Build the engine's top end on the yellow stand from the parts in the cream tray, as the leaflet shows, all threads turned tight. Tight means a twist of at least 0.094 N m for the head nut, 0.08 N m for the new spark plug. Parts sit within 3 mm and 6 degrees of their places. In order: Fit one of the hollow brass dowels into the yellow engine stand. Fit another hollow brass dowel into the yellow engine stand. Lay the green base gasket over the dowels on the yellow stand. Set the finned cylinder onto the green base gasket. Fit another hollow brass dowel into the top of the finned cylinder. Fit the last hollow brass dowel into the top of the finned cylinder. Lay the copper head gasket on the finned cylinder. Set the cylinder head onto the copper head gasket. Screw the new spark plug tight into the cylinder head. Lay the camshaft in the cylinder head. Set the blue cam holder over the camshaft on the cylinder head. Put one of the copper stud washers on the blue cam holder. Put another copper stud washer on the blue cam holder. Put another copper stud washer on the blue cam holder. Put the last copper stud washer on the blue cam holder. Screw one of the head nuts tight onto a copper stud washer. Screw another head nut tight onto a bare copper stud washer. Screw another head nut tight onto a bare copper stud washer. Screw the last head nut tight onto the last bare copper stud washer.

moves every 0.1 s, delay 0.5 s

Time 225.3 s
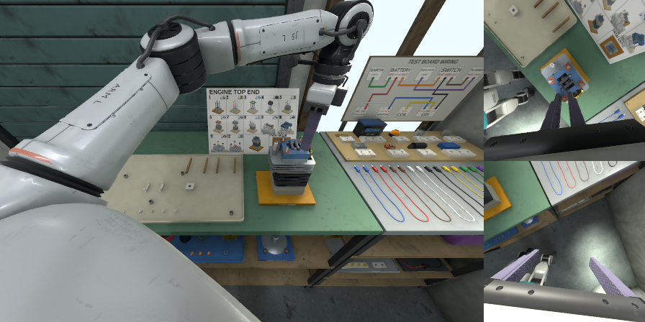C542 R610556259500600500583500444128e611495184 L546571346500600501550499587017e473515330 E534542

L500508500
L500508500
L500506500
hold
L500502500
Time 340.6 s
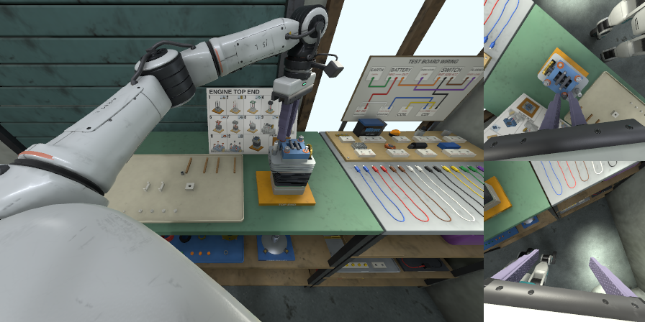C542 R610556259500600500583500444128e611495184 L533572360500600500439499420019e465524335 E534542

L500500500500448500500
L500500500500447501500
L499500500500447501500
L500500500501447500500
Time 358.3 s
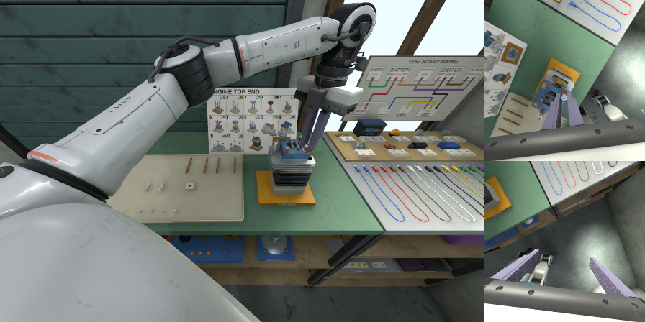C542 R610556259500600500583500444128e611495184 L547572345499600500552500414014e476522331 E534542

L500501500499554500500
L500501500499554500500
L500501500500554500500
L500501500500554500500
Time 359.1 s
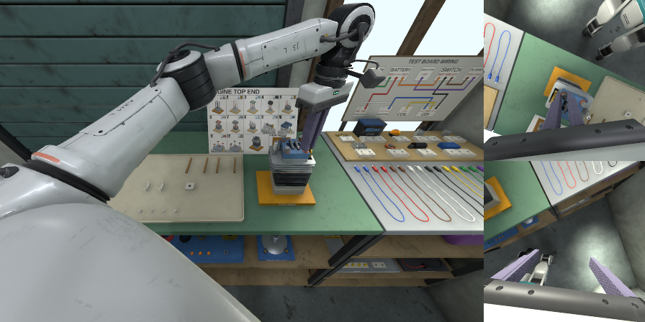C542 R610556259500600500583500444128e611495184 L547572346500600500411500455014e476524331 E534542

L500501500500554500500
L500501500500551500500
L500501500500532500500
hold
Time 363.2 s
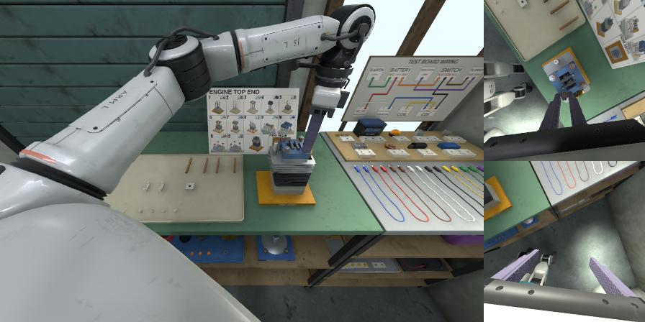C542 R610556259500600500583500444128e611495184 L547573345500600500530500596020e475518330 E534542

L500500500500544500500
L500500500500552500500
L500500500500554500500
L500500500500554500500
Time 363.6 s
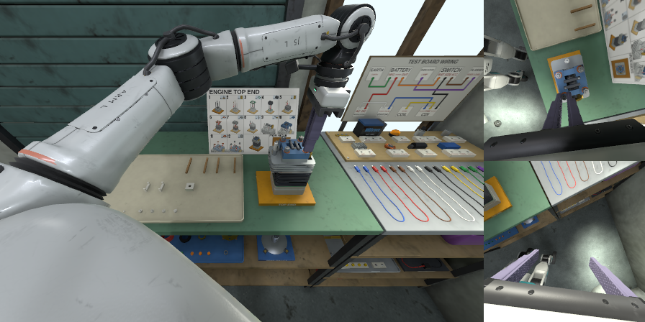C542 R610556259500600500583500444128e611495184 L547573345500600500512500599013e475518330 E534542

L500500500500554500500
L500500501500554500500
L500500501500554500500
L500500501500554500500
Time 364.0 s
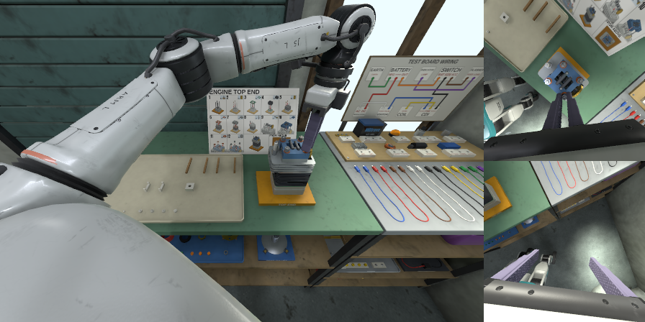C542 R610556259500600500583500444128e611495184 L547573345500600500569500572012e475519331 E534542

L500500501500554500500
L500500501500554500500
L500500500500554500500
L500500500500554500500
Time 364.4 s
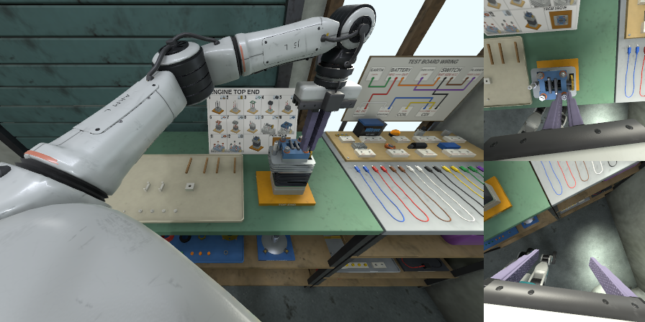C542 R610556259500600500583500444128e611495184 L547573345500600500600500498012e475520331 E534542

L501500500499555500500
L501500500499555500500
L501500500500554499500
L501500500500554499500
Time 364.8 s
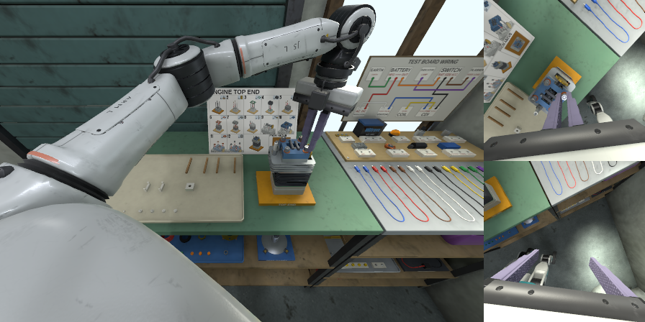C542 R610556259500600500583500444128e611495184 L547573345500600500567500426012e476522331 E534542

L501500500500554500500
L501500500500554500500
L501500500499554500500
L500500500499554500500
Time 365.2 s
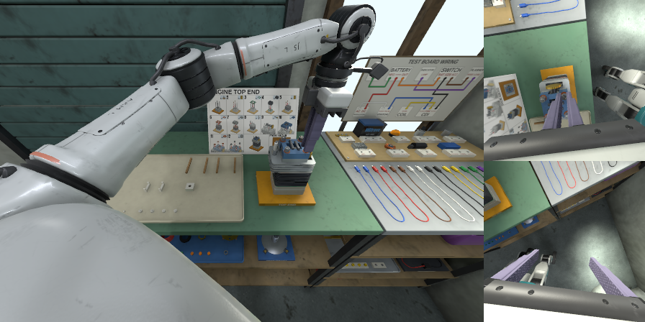C542 R610556259500600500583500444128e611495184 L547573345499600500490500400012e476523331 E534542

L500500500500554500500
L500500500500555500500
L500500499500555500500
L500500499500554500500
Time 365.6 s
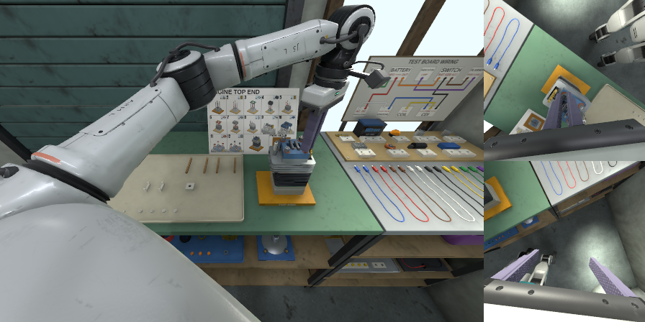C542 R610556259500600500583500444128e611495184 L547573346500600500421500439012e476524331 E534542

L500500499500554500500
L500500500500554500500
L500500500500550500500
L500500500500531500500
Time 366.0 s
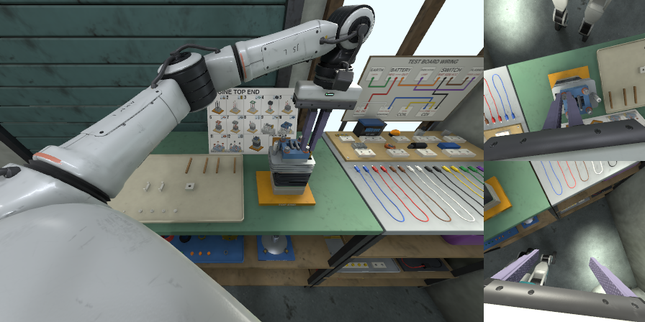C542 R610556259500600500583500444128e611495184 L547573346500600500402500517012e476524332 E534542

L500500500500511500500
L500500500500502500500
hold
L500500500500500500510
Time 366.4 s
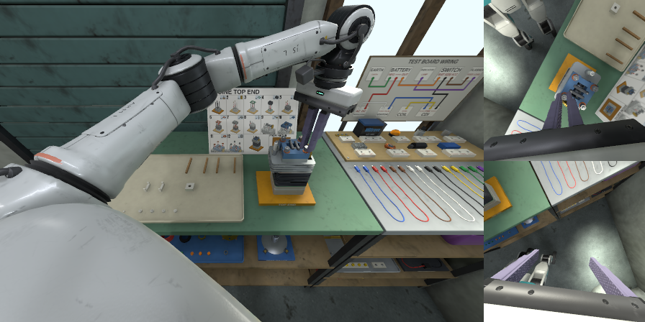C542 R610556259500600500583500444128e611495184 L547573346500600500445500583012e476525332 E534542

L500500500500499500507
L500500500500495500500
L500500500500477500500
L500499500500458500500
L499499500500449500500
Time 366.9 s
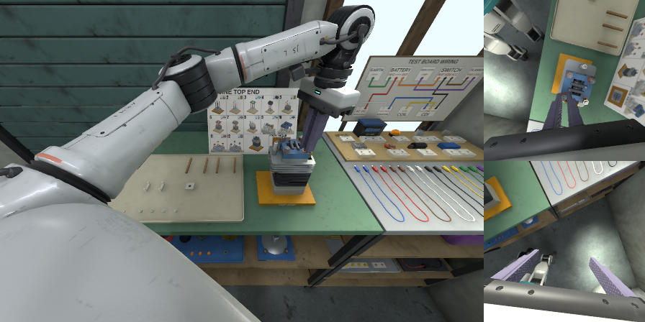C542 R610556259500600500583500444128e611495184 L547573346500600500461500592012e476525332 E534542

L500500500500447500500
L500500500500447500500
L500500500500448500500e499494499
L500500500500448500500
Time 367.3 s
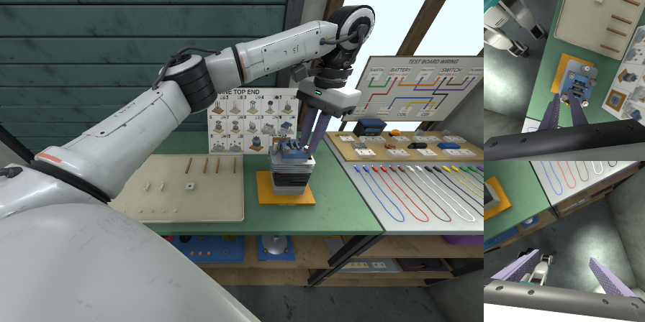C542 R610556259500600500583500444128e611495184 L547573346500600500448500585023e476525332 E534542

L500500500500447500500
L500500500500447500500
L500500500500447500500
L500500500500447499500
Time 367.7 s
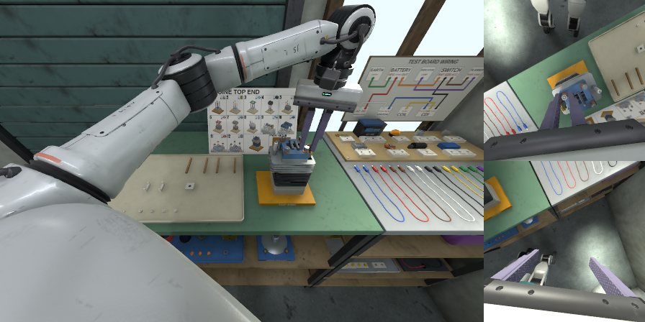C542 R610556259500600500583500444128e611495184 L547573346500600500403500523019e476525332 E534542

L500500500500447499500
L500500500500447500500
L500500500500448500500
L500500500500448500500
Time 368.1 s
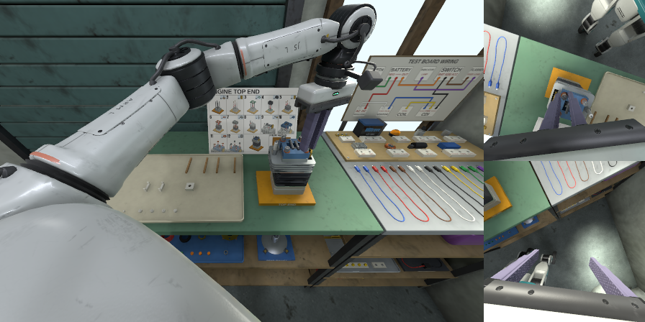C542 R610556259500600500583500444128e611495184 L547572346499600500416499446019e476523331 E534542

L500500500500447500500
L500500500500447500500
L500500500500447500500
L500500500500447500500
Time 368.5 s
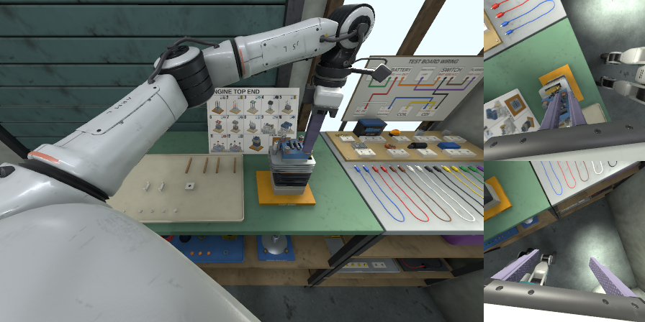C542 R610556259500600500583500444128e611495184 L547572346500600500471500404019e475522331 E534542

L500500500500447500500
L500500500500448500500
L500500500500448500500
L500500500500447500500
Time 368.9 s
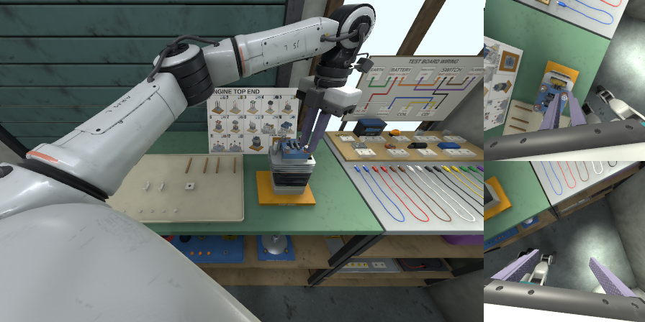C542 R610556259500600500583500444128e611495184 L547572345500600500548500412019e475521331 E534542

L500500500500447500500
L500500500500447500500
L500500500500451500481
L500500500500469500500
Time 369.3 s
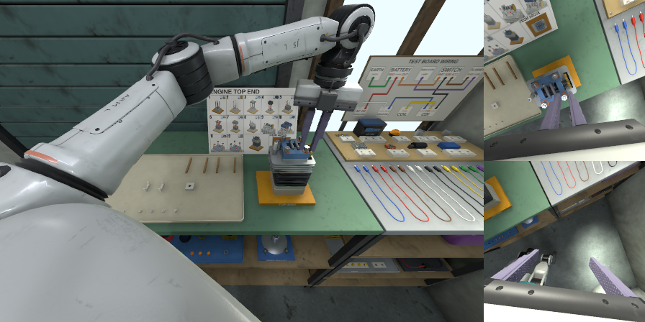C542 R610556259500600500583500444128e611495184 L547573346500600500599500484019e475520331 E534542

L500500500500489500500
hold
L500500500500504500500
L500500500500523500500
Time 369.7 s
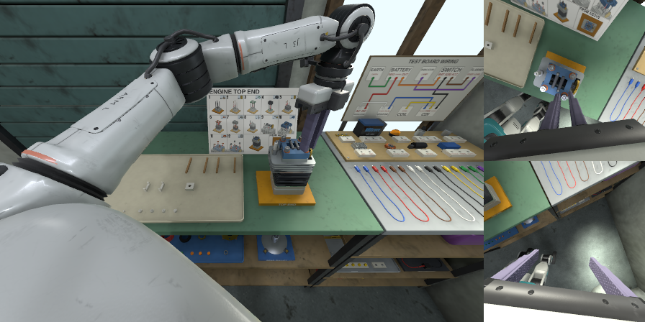C542 R610556259500600500583500444128e611495184 L547572346500600500586500551019e475519331 E534542

L500500500500543500500
L500500500500551500500
L500500500500553500500
L500500500500553500500
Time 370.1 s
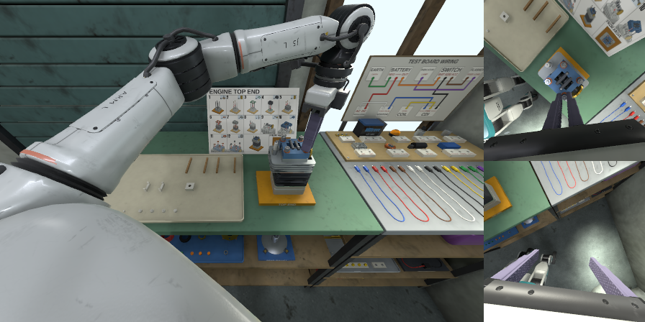C542 R610556259500600500583500444128e611495184 L547573346500600500561500580012e475519331 E534542

L500500500500553500500
L500500500500553500500
L500500500500553500500
L500500500500553500500
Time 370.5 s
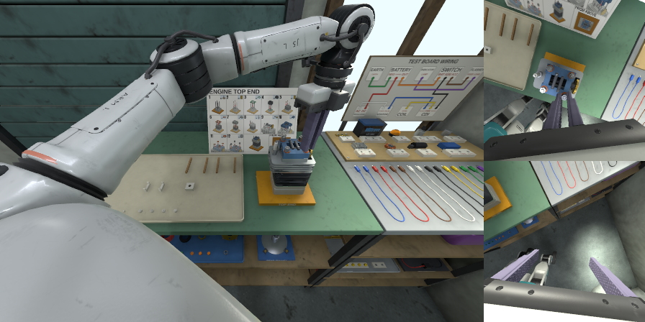C542 R610556259500600500583500444128e611495184 L547573345500600500593500537012e475520331 E534542

L500500500500553500500
L500500500500553500500
L500500500500553500500
L500500500500553500500
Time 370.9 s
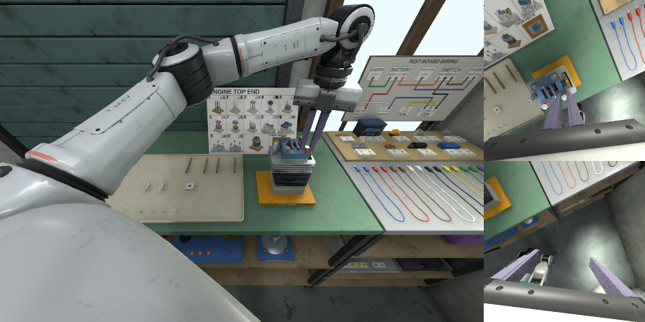C542 R610556259500600500583500444128e611495184 L547573345500600500591500459012e475521331 E534542

L500499500500553500500
L500499500500552500500
L500499500500552500500
L500499500500553500500
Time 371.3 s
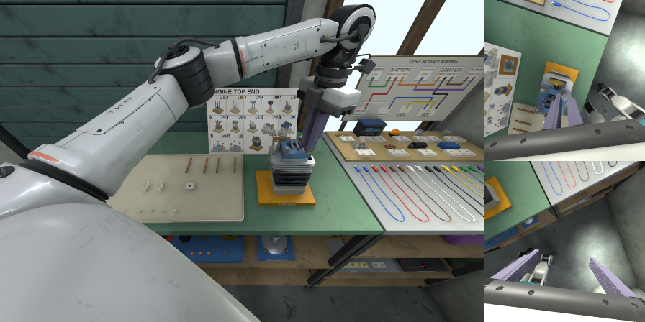C542 R610556259500600500583500444128e611495184 L547573346500600500543500410012e476522331 E534542

L500499500500553500500
L500499500500553500500
L500499500500553500500
L500499500500553500500
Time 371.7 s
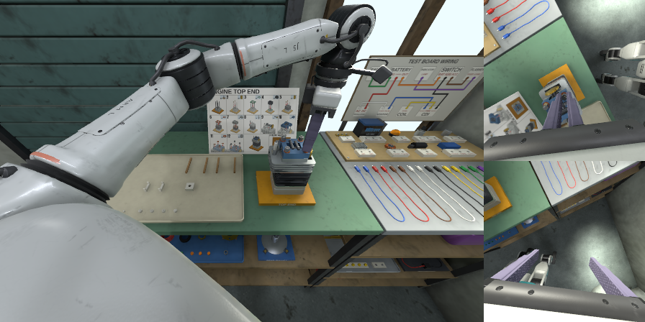C542 R610556259500600500583500444128e611495184 L547573345500600500456500410012e476523331 E534542

L500499500500553500500
L500499500500553500500
L500499500500553500500
L500499500500553500500
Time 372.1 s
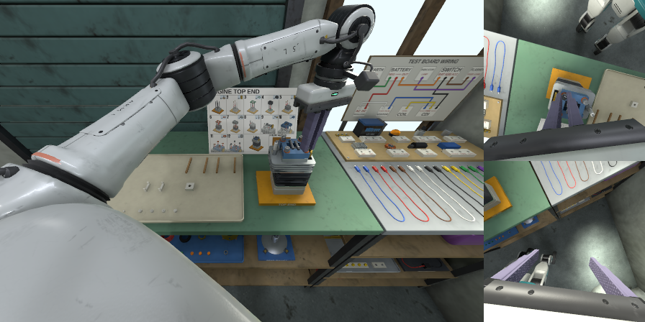C542 R610556259500600500583500444128e611495184 L547573345500600500405500470012e476524332 E534542

L500499500500549500500
L500499500500531500500
hold
hold
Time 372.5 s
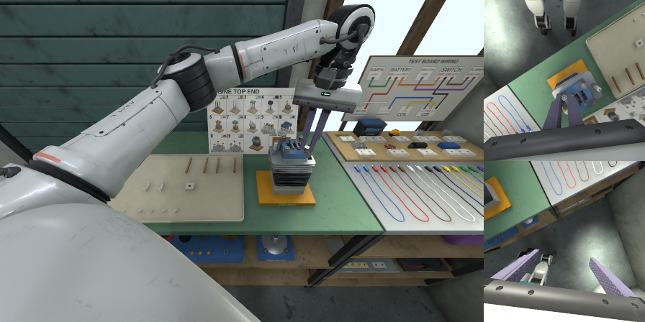C542 R610556259500600500583500444128e611495184 L547573345500600500412500548012e476524332 E534542

L500499500500500500500
hold
L500499500500500500510
L500499500500499500507
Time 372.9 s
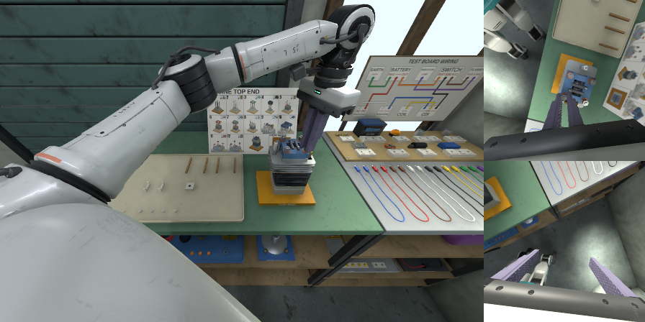C542 R610556259500600500583500444128e611495184 L547573345500600500460500592012e476525332 E534542

L500499500500495500500
L500499500500477500500
L500501500500458500500
L500501500500449500500
L500500500500448500500
L500500500500447500500
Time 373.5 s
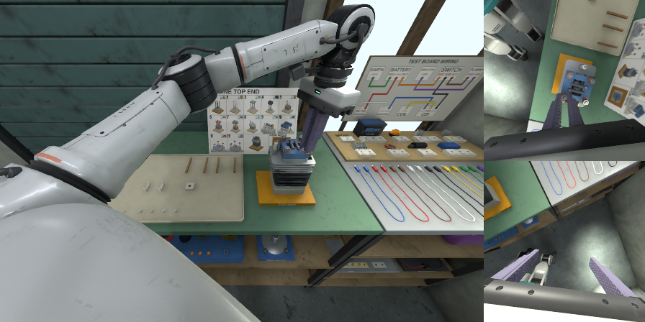C542 R610556259500600500583500444128e611495184 L547572345500600500460500592022e476525332 E534542

L500500500500447500500
L500500500500447500500e499494499
L500500500500447500500
L500500500500447500500
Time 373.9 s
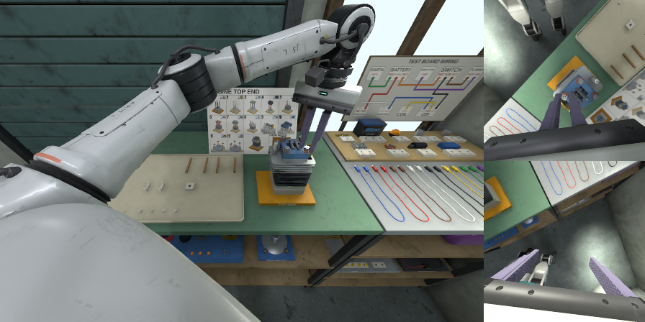C542 R610556259500600500583500444128e611495184 L547572346500600500414500551019e476525332 E534542

L500500500500448500500
L500500500500448500500
L500500500500447499500
L500500500500447499500
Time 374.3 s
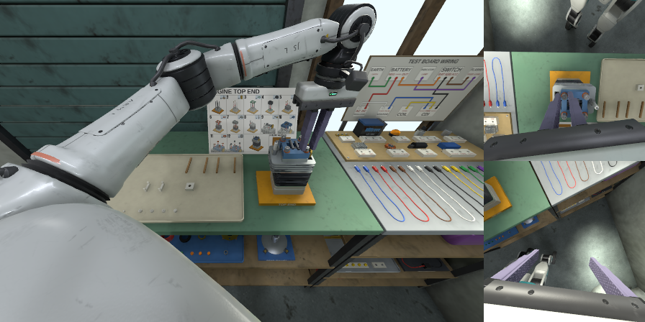C542 R610556259500600500583500444128e611495184 L547572346500600500404500474019e476523331 E534542

L500500500500447500500
L500500500500447500500
L500500500500448500500
L500500500500448500500
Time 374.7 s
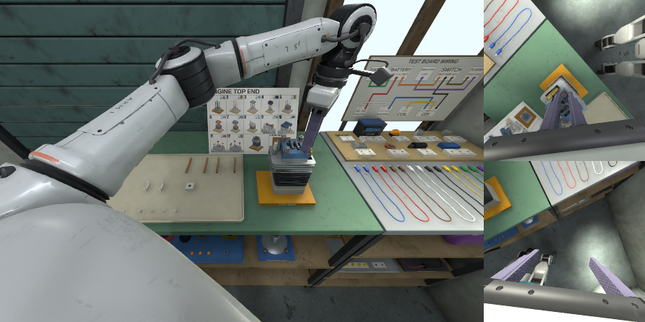C542 R610556259500600500583500444128e611495184 L547572345500600500452500412019e476522331 E534542

L500500500500447500500
L500500500500447500500
L500500500500447500500
L500500500500447500500
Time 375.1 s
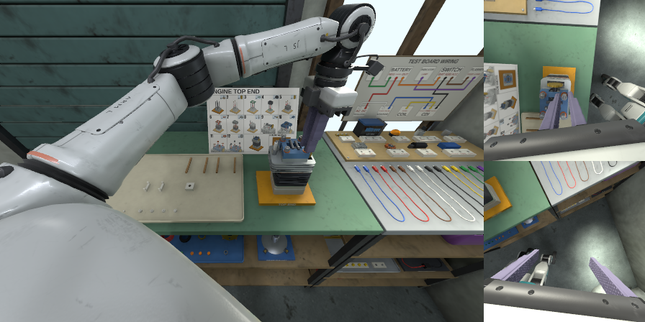C542 R610556259500600500583500444128e611495184 L547572345500600500520500402019e475522331 E534542

L500500500500447500500
L500500500500448500500
L500500500500448500500
L500500500500447500500
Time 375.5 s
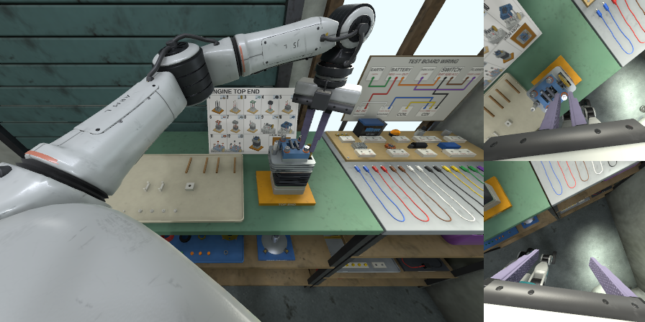C542 R610556259500600500583500444128e611495184 L547572346500600500589500455019e475521331 E534542

L500500500500451500481
L500500500500469500500
L500500500500488500500
hold
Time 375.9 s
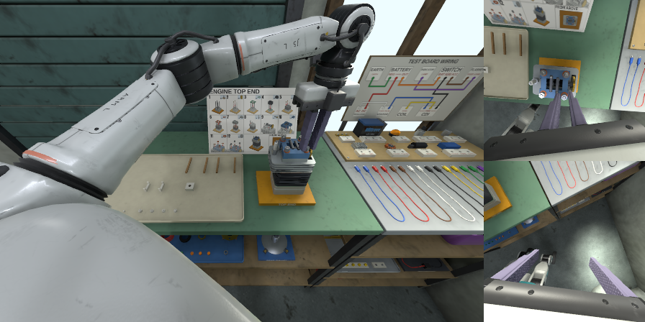C542 R610556259500600500583500444128e611495184 L547572346500600500595500533019e475520331 E534542

L500500500500505500500
L500500500500524500500
L500500500500543500500
L500500500500551500500
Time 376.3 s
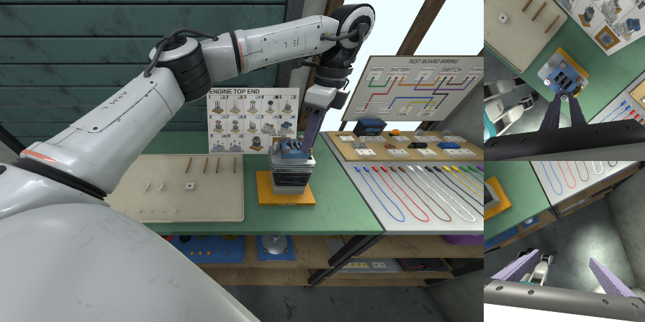C542 R610556259500600500583500444128e611495184 L547572346500600500561500579019e475519331 E534542

L500500500500552500500
L500500500500553500500
L500500500500553500500
L500500500500553500500
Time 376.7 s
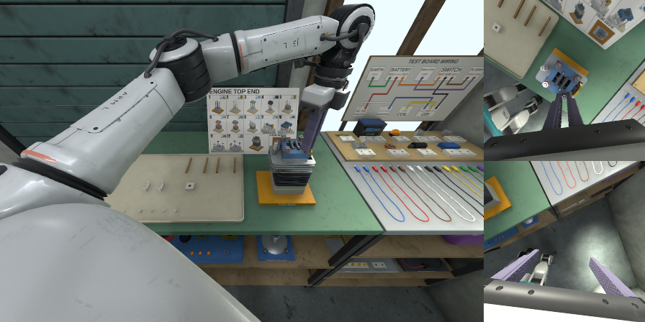C542 R610556259500600500583500444128e611495184 L547572345500600500578500562012e475519331 E534542

L500500500500553500500
L500500500500553500500
L500500500500553500500
L500499500500553500500
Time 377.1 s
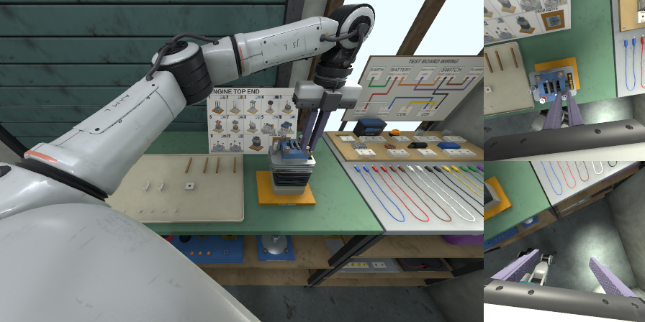C542 R610556259500600500583500444128e611495184 L547573345500600500599500487012e475521331 E534542

L500499500500553500500
L500499500500553500500
L500499500500553500500
L500499500500553500500
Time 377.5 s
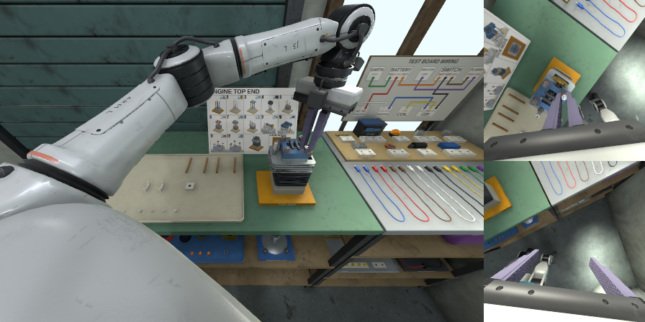C542 R610556259500600500583500444128e611495184 L547573345500600500560500420012e475522331 E534542

L500499500500552500500
L500499500499552500500
L500499500499553500500
L500499500500553500500
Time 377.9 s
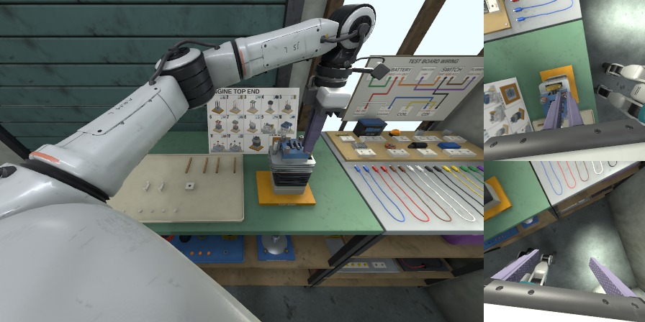C542 R610556259500600500583500444128e611495184 L547573345500600500483500401012e476523331 E534542

L500499500500553500500
L500499500500553500500
L500499500500553500500
L500499500500553499500
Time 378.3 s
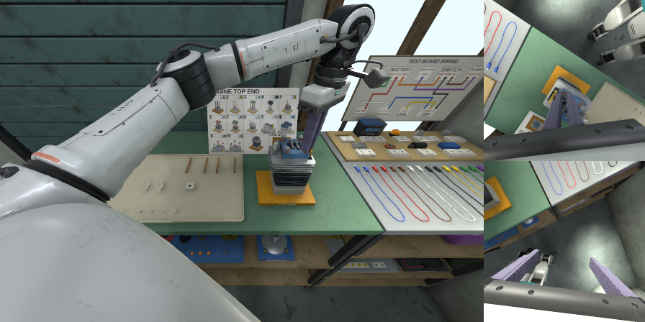C542 R610556259500600500583500444128e611495184 L547573345500600500418500443012e476524331 E534542

L500499500500553499500
L500499500500553500500
L500499500500549500500
L500499500500531500500
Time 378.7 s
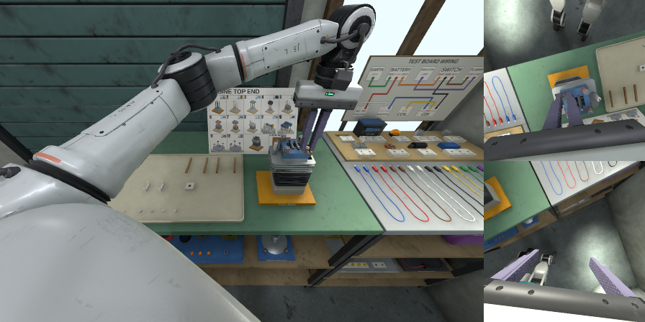C542 R610556259500600500583500444128e611495184 L547573345499600500402500520012e476524331 E534542

hold
hold
hold
hold
